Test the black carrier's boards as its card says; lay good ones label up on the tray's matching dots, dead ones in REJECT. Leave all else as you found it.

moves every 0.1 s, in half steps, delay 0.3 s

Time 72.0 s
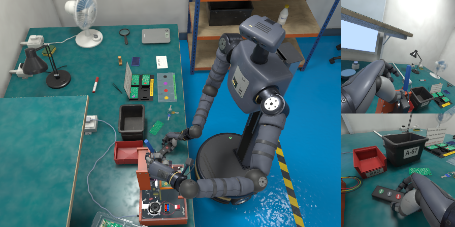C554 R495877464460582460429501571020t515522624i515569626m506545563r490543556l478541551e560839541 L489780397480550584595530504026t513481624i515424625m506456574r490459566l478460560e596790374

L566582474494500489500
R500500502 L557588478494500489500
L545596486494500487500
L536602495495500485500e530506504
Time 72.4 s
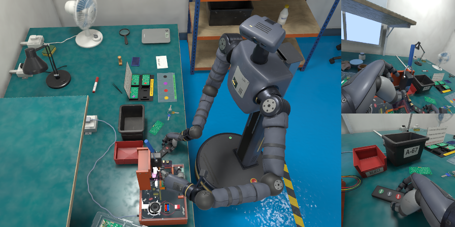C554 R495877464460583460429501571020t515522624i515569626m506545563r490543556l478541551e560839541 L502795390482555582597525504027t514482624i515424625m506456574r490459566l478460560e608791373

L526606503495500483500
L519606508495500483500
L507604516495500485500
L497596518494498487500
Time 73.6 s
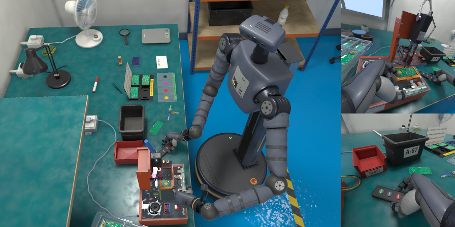C554 R495877464460583460429501571020t515522624i515569626m506545563r490543556l478541551e560839541 L514843391495564576600502504027t514482624i515424625m506456574r490459566l478460560e615801377

Rt500499500i500501500 L449516521506500501500t500498500i500502500m500501500r500501500
Rt500498500i501502500 L432522528508500500500t501493499i501506499m500500499r500500499l501500499
Rt500497500i500503500 L433526540t500501500i500499500m500500501r500500501l501501500
Rt500496500i500504500 L446526549e452514519
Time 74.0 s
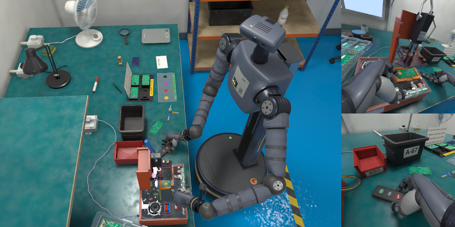C554 R495877464460582460429501571021t515521624i515570626m506545563r490543556l478541551e560839541 L510844392495564577600503504024t515480624i515427625m506456574r490459566l478460560e609804379

Rt500495500i500506500m500499505r500498504l500500503 L464522548496500499500
Rt500497500m500498507r500499504l500499503 L478518541492500498500
Rt500499500m500498507r500498507l501498506 L489516526490500498500
Rm500500506l501499503 L495514513490498500500
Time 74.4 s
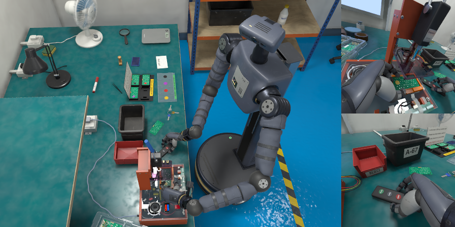C554 R494877464460583460429501571027t515517624i515574626m506545563r490543556l478541551e560839541 L497850401496561579600502504023t515480624i515427625m506456575r490460566l479461560e598808384

Rm500500505r500500504l500500503 L499510506492498500500
Rr500500502l500500502 L502510502
Rr500500502 L502506502498500500500
hold
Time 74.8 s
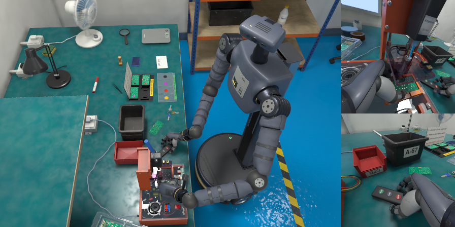C554 R495877464460582460429501571030t515515624i515578626m506543572r490540563l478540556e560839541 L495853406496566575600501504024t515480624i515426625m506456575r490460567l479461560e597808384

Rr500500502l501500501 Lr500500499
Rr500500501
Lt499496500i499504500
Lt499488500i500511500
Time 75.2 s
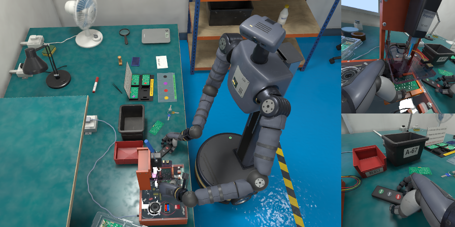C554 R495877464460582460429501571030t515516624i515578626m506543574r490540565l478539558e560839541 L495854406496567574600501504024t516481624i515426625m506456575r490460566l479461560e598808384

Lt500491499i501508499m500500499l500499499
Lt500482495i502516495m500500497r500500497l500500498
Lt502474491i504524491l501500497
Lt501474492m500500497r500500497l501500497
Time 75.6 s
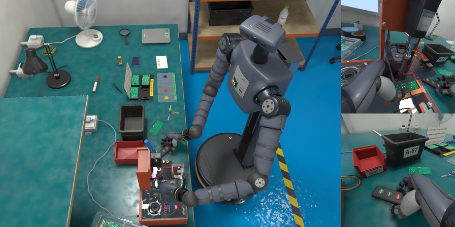C554 R495877464460582460429501571030t515516624i515578626m506543574r490540566l479539559e560839541 L495854406496567574600501504020t516478625i515429626m506456574r490460566l479461559e598808384

Li503524492m500500497r500500497
Lm500500497l500500498
Lm500500497r500500497l500500498
L500500502
L499498504m500500497r500500497l500499498
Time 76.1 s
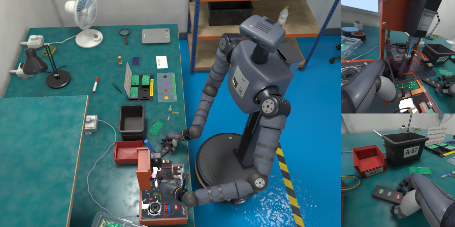C554 R495877464460582460429501571030t515516624i515578626m506543574r490540566l479540559e560839541 L495854406496568574600501504020t516478625i516429625m507456569r490460561l479461555e598808384

L499494504504500501500
L500488502508500502500m500500497r500499497l500499498
L500484500510500502500
L498480500508500502500m500499498l500499499
L500486498504500501500m500499498r499499499l500499499
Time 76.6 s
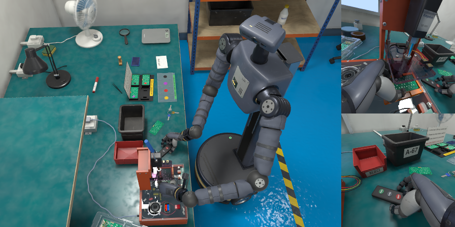C554 R494877464460583460429501571030t515516624i515578626m506543574r490540566l479540559e560839541 L495854406496566575600501504020t515478624i514429625m507456565r491460558l479460553e598809385

Lt502482495i502515496
L500500500t502489498i501508498r499499499l500499499
Lr500498499
R500498500 L500498498
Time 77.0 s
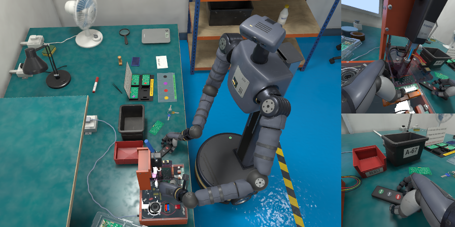C554 R495877464460582460429501571030t515516624i515578626m506543574r490540566l479540559e560839541 L495851406496563578600501504019t514478624i515431625m507455563r490458556l478459551e597809385

R500486500 L502492492504502501500
R500470500 L502486480508502502500
R501452504498500500500e491498506 L509484463
R502442513494500499500 L521484453504500501500
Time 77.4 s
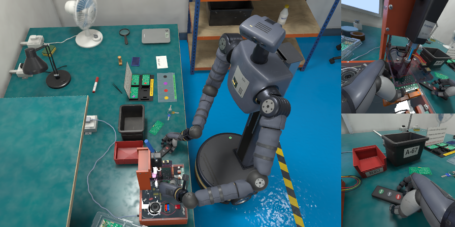C554 R495876464460583460429501571030t515516624i515578626m506543574r490540566l479540559e560839541 L495850406496562579600502504019t515477624i515431625m507455563r490457555l478458551e597809385

R502440533484504499500 L548484460504500501500
R506448554474506499500 L578486478504500501500
R508456567467508500500 L596484498504500501500
R508464573464508499500e524506588 L598482521504500501500t501488497i501510497e605474475
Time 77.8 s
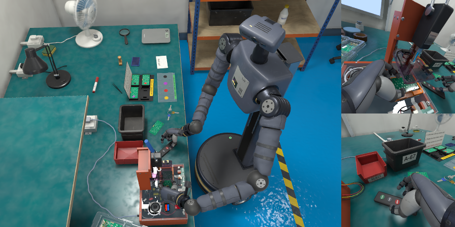C554 R495865467461580455430505571030t515516624i515578626m506543574r490540566l479540559e559839545 L500847397496559581600502504019t515477624i515431625m507455563r490457555l478458551e600807383

R508468573464508499500e516500597 L571488554508500500500
R506468573464508499500e522494596 L538492587513500498500t501486497i502513497
R504470572464508499500e532490590 L517496603517500497500t501488498i502511498
R506470573464508499500e538486589 L510496606519498496500t501490498i501510498
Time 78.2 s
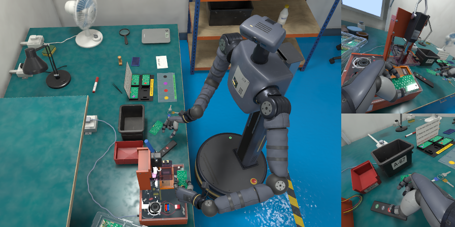C554 R497856481458567439434524571030t515516624i515578626m506543574r490540566l479540559e564840563 L519844402495556583600502504019t515477624i515430625m507455563r490457555l478458551e621803378

R509468571464510499500e540480587 L504496607522496492500
R509468569464510499500 L498496606527494489500
R507470569464508499500 L494496597529492485500
R507470569464508499500e559464576 L489498588532492482500
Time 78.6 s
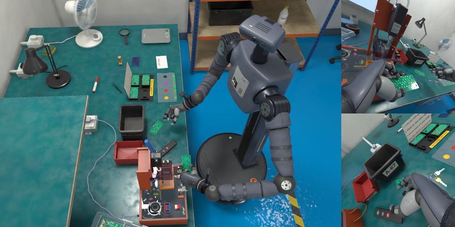C554 R498848496454549426439543566030t515516624i515578626m506543574r490540566l479540559e572837582 L521842424496544590600498506018t515476624i515430625m507455563r490457555l478458551e625805380

R507468569463508501500e578466558 L487498577532490480500
R507470569463508501500e594470540 L487498569530490479500
R509470569464508499500e594468528 L486498564530490481500
R510468567464508499500e590466519 L484498562530490481500
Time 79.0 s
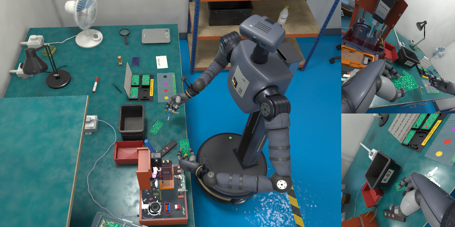C554 R499841510450528418443560556030t515516624i515578626m506543574r490540566l479540559e585830598 L519841444494523597598483510018t515476624i515430625m507455563r490457555l478458551e623811384

R506470564465508499500e581466514 L484498564530492479500
R505474560467508500500e564464516 L486498564530492479500
R503480545476508499500e542470516 L486498564530490479500
R503488529484504501500e525480509 L486498562530490479500
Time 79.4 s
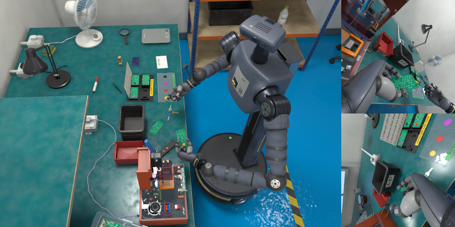C554 R501833525445506417446574541030t515516624i515578626m506543574r490540566l479540559e603823603 L516840458489502599594467511018t515476624i515430625m507455563r490457555l478458551e619816388

R502494513492502500500e514492503 L486496562530490479500
L486498564530490479500
L485498566530490479500
L487498567530490479500
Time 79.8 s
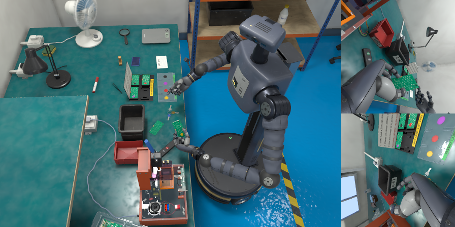C554 R502830532442495418447578532030t515516624i515578626m506543574r490540566l479540559e609818605 L513838471481482597587451508018t515476624i515430625m507455563r490457555l478458551e614821394

L488496565530490479500
L488496565530490481500
L487496567530492481500
L487498569530492479500
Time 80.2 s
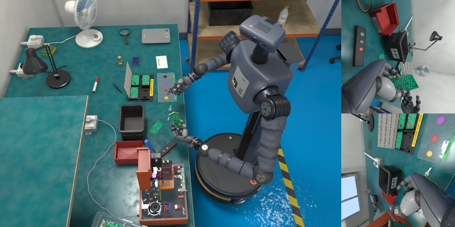C554 R502830532442495419447579532030t515516624i515578626m506543574r490540566l479540559e610818605 L509837485470464589578437501018t515476624i515430625m507455563r490457555l478458551e610827402

L487498567530490479500
L487496567530490479500
L487494567530490479500
L487496567530492479500
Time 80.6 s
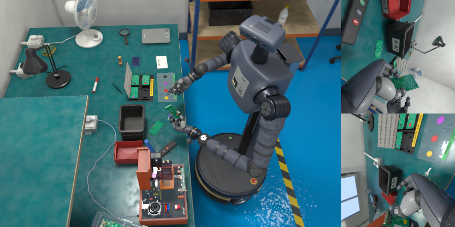C554 R502830532442495419447579532030t515516624i515578626m506543574r490540566l479540559e610818605 L506836499458451576568427490018t515476624i515430625m507455563r490457555l478458551e607834414

L489496565530492481500
L489494559526492483500
L491494545519494485500
L495498527512496490500
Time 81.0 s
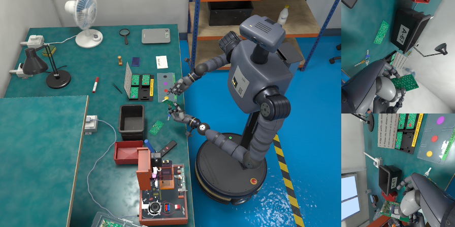C554 R502830532442495419447579532030t515516624i515578626m506543574r490540566l479540559e610818605 L503835513446442561558422477018t515476624i515430625m507455563r490457555l478458551e606840430

L498498512507498495500
hold
hold
hold
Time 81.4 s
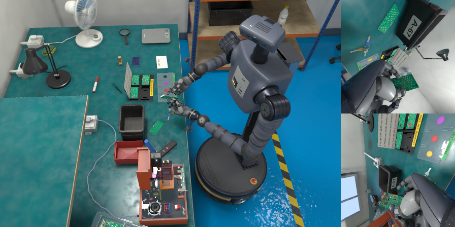C554 R502830532442495419447579532030t515516624i515578626m506543574r490540566l479540559e610818605 L501834519439440553553420470018t515476624i515430625m507455563r490457555l478458551e606841438

R500502490502496498500
R500504480505494495500
R499506473505492495500
R499506473503494494500 L500500500
R500506478503496496500
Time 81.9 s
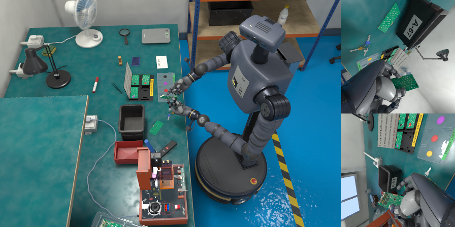C554 R502830530444496417447579532030t515516624i515578626m506543574r490540566l479540559e607819605 L501833519439440552553420470018t515476624i515430625m507455563r490457555l478458551e605841438

R501506486
hold
R500502498
hold
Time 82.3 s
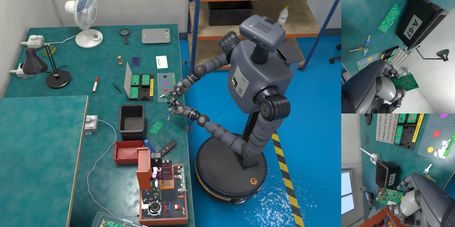C554 R502832525447500415449579532030t515516624i515578626m506543574r490540566l479540559e604822604 L501834519439440553553420470018t515476624i515430625m507455563r490457555l478458551e605841438

Rt500501500
Rt500505500i500495500
Rt500512500i500487500
Rt501500500i500487500
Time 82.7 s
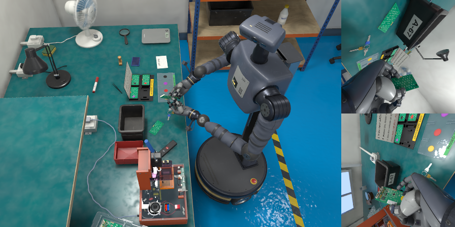C554 R502832525447500415449579532030t515516624i515578626m506543574r490540566l479540559e604822603 L501834519439440553553420470018t516476624i515430625m507455563r490457555l478458551e605841438

Rt500503499i500496499
Rt500510498i501491497m500500498r500500498l500500499 Lt500487497i502512497
R500498498t500513498i501491497m500500497r500500497l500500498 Lt500485496i502514496
Rt500512498i501489497m500500497l500500497 Lt499487497i501512497
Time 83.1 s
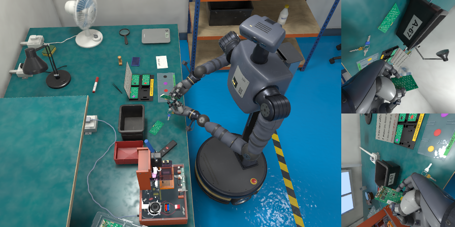C554 R502832525447500415449579533021t516519625i515568626m506543574r490540566l479540559e604822604 L501834519439440552553420470019t516477624i515430625m507455563r490457555l478458551e606841438

Rt500512498i501488497m500500497r500500497 Lt499485496i501514496
Rt500513498i501487497m500500497r500500497l501501498 Lt500482495i502517495
Rt501514497i502486496m500500497l501501498 Lt500481495
Rt500515496i502484496m500500497r500500497l501501498 Lt500486496i502512497m500501502r500501502l500501501
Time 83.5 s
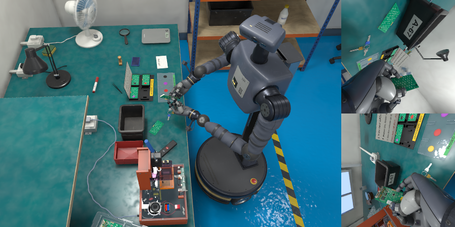C554 R502832525447500415449579532018t516523624i515569625m507543570r490540562l478540556e604822604 L501834519439440552553420470019t517477624i515431625m507455563r490457555l478458551e606841438

Rt501516496m500500497l500500498 Lt499497499i501502500m500501506r500502506l501502505
Rt501517496i503482495r500501498l500501498 Lt498504500i500494501m500503509r500501506l501502508
Rt501518495i503481494m500501498 Lt498506500i500493500m500501508r500502508l501502506
Rt501520495i503480494r500501499 Lt497507500i499492500m500500506l500501504
Ri503479493r500501499 Li499497500l500500502
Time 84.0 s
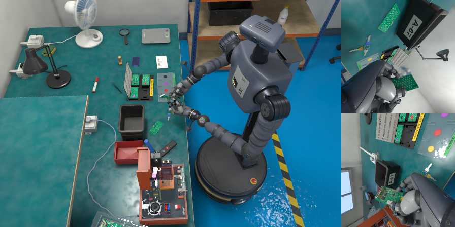C554 R502832525447500415449579533018t515523624i515569626m507543566r490541559l478541553e604822604 L501834519439440553552420470018t517477624i516430625m507457568r490458561l479460555e605841438

Rt502522494i503478493 Lt497505500
Rt501518495i502481494m500500499r500501498l500500499 Lt497504500i500501500
Rt500511497i501488497m500501498
Rl500500499 Lt498501500
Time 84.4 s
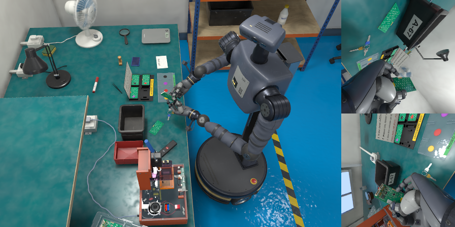C554 R502832525447500415449579532018t516523624i516568625m507544565r490542558l479542552e604822604 L501834519439440552553420470028t516483624i515423625m507457574r490460566l479461559e605841438

Rr500501499 Lt499499500
hold
Lt499498500
L498500500496504501500t500497500
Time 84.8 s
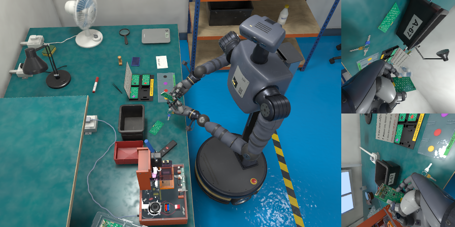C554 R502832525447500415449579532019t516523624i515569625m507545563r490543556l478542551e604822603 L501833519439440553553420470029t514485624i515424625m507457574r490460566l479461559e605841438

L498498498491510502500
L495496493487518504500t500497500
L492496490483526505500t500497500
L490496490481526504500t500497500
L491496492481524502500
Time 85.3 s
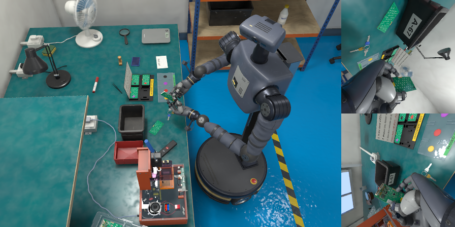C554 R502832525447500415449579532019t516523624i515569626m507545563r490543556l478542551e604822603 L501833519443442558552420471028t514484624i515424625m507457574r490460566l479461559e599838430

L498496500487516502500t501500500
L501498506
hold
L501498504
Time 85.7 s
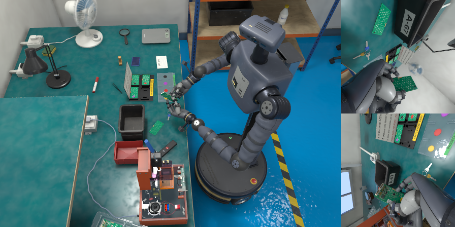C554 R502832524447500415449579532019t516523624i515569626m507545563r490543556l478542551e604822603 L500833518456449574549417472026t514481624i515424625m507457574r490460566l479461559e583828415

hold
Lt499500500
Lt499496500i500504500
Lt499488500i500512500
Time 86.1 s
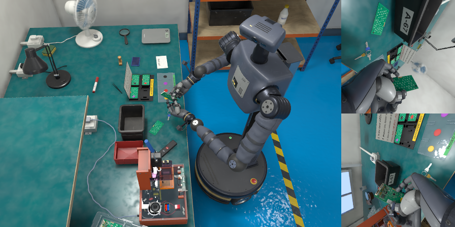C554 R502832525447500415449579532019t516523624i515569626m507545563r490543556l478542551e604822604 L500833519457449575549417472026t516482624i515424625m507457574r490460566l479461559e583828416

hold
Rt500514497i502485496 Lt499494500i500501500
Rt500516496i502483495 Lt499492497i501509497m500500499r500500499l500500499
Rt501519495i503480494 Lt500482494i503518494m500500497r500500497l500500497
Rt501521494i503478493 Lt501476492i504525492l501500497
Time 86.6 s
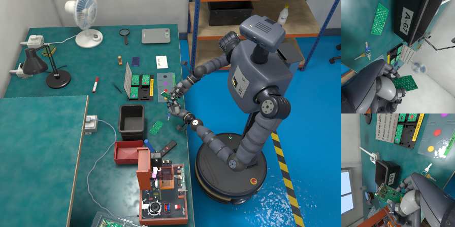C554 R502832525447500415449579533019t516523624i515569626m507545563r490543556l478542551e604822604 L500833519457449575549417472018t516476625i515429626m507457574r490460566l479461559e583828416

Rt501524493i503476491 Lm500500497r500500497
Rt501525493i503474491 Lm500500497r500500497l501499498
Lm500500497l501500498
Lm500500497r500500497l500500498
Ri505475491 Lm500500497r500500497l500500498
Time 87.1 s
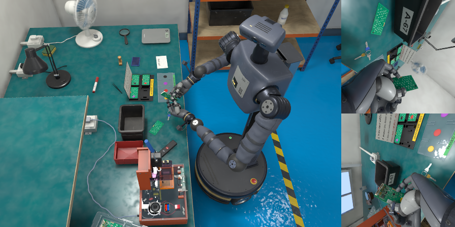C554 R502832525447500415449579533019t516523624i515568625m507545563r490543556l478542551e604822604 L500833519457450575549417472018t517477625i516431625m507457571r490460562l479461556e583828416

Rt501517496i503483495m500499502r500499502l500500501
Rt500502499i501498499m500498507r500498506l501498505 Lm500500497r500499498l500499498
Rt499492500i499508500m500500508r500498505
Rt498490500i499509500m500499509r500498507l501498506
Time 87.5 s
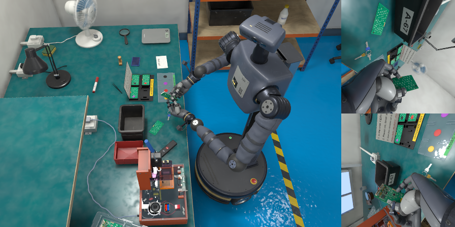C554 R502832525447500415449579533017t516525624i516568625m507545563r490543556l478542551e604822604 L500833519457450575549417472018t517477625i516431625m507457567r490460559l479460554e583828416

Rt498490500i499509500 Lt500479494i502520494m500499498r499499499l500499499
Rt499491501i500504500l500500503 Lt500477493i502522493
Ri500501500r500500502 Lt499484496i501515496r500499499l500499499
Rt500499500 Lt499490498i500510498m500499499r500499499
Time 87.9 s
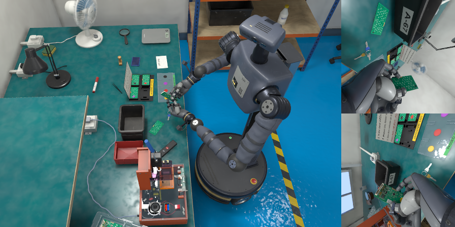C554 R502832525447500415449579532025t516519624i515576625m507544573r490540563l479539557e604822604 L500833519457449575549417472017t517477624i516431625m507457564r490459557l479459552e583828416

Rt500503500i500499500
Lr500499499
Rt500503500
hold
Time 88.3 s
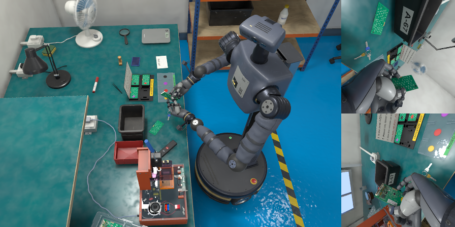C554 R502832525447500415449579532032t515513624i515578625m507543574r490540566l479539559e604822603 L500833519457449575549417472018t516476624i515430625m507455563r490458556l478458551e583828416

Rt500502500
R502502500498504502500t500502500
R502502502493510503500t500502500
R506502503489516504500t500502500
R507500505484522507500
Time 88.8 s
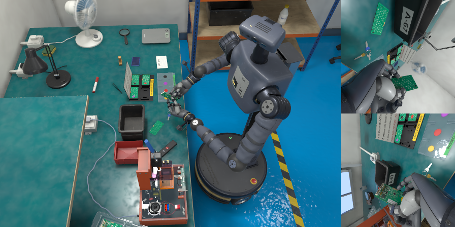C554 R502832525446499416449579533030t515515625i515577625m507543574r490540566l479539559e605822603 L500833519457450575549417472018t516476624i515430626m507455562r490457556l478458551e583828416

R507500505482526507500
R506500503482528507500t500499500
R502502498485522505500t500499500
R501504494489514504500
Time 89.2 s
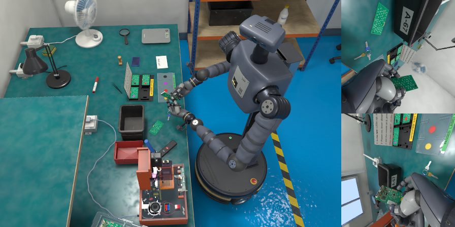C554 R502832526434489426450581532028t515517625i515577625m507543574r490540566l479539559e617825589 L500833519457449575549417472018t515476624i515430626m507455562r490457556l478458551e583828416

R498502491
R498502489
hold
R498500498
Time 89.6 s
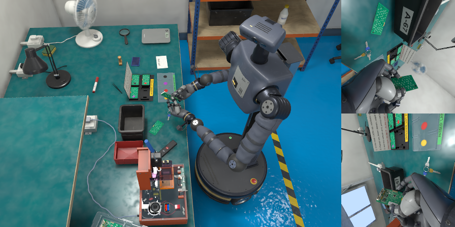C554 R502832525427481435451582531029t515516625i515577625m507543574r490540566l479539559e624826576 L500833519457449575549417472018t515476624i515430626m507455562r490457556l478458551e583828416

hold
R500500500
Rt500505500i500496500
Rt500512500i500488500
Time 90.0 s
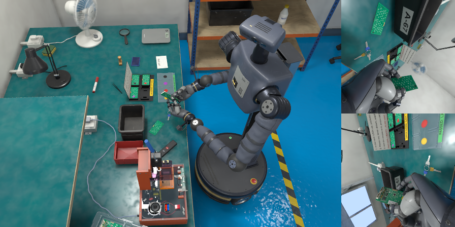C554 R502832524427481435451582531029t515516625i515577625m507543574r490540566l479539559e624827575 L500833519457449575549417472018t515476624i515430626m507455562r490457556l478458551e583828416

Rt500501500i500488500
Rt500505499i500496499
Rt500511498i501492498m500500498r500501498l500500498 L502498500500502500500
Rt500514498i501492498m500500497r500500497 Lt501487497i502513497
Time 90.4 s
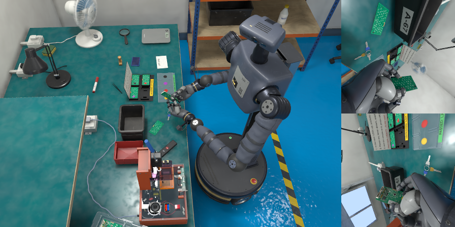C554 R502832525427481435451582531022t515520625i515570626m507543574r490540566l479539559e624827575 L500833519457450575549417472018t516476624i515430626m507455562r490457556l478458551e583828416

Rt500511498i501491498m500500497l500500497 Lt500489497i502511497
Rt500512497i501490497m500500497r500500497 L500500502t499490497i501510497
Rm500500497r500500497l501501498
Rm500500497r500500497l501501498 Lt499490498
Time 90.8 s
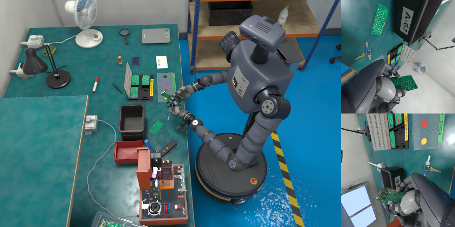C554 R502832525427481435451582531018t515523625i515569625m507543572r490540564l479539557e624827575 L500833519457450575549417472018t517476624i515430626m507455562r490457556l478458551e582827415

Rm500500497r500500497l501501498 Lt499494499i501506499m500501503r500501502l500501501
Lt499500500i501499500m500502507r500502506l501501503
Ri502489498m500500497r500500497l500500498 Lt499505500i500495500m500500508r500503507l501503506
Lt499506500i500494500m499499507r500501507l501502507
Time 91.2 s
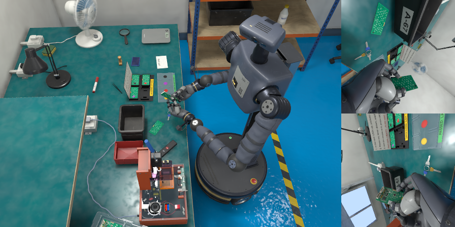C554 R502832525427481435451582531018t515523624i515569625m507543568r491540560l479540555e624827575 L500833519457450575549417472018t516477624i515430625m507455563r490458556l478458551e582827415

Rm500500497r499501498l500500498 Lt498507500m500500506
Lt498506500m500501504r500499503
Lt498504500l500500501
Rm500501499r500501499l500501499 Lt499500500
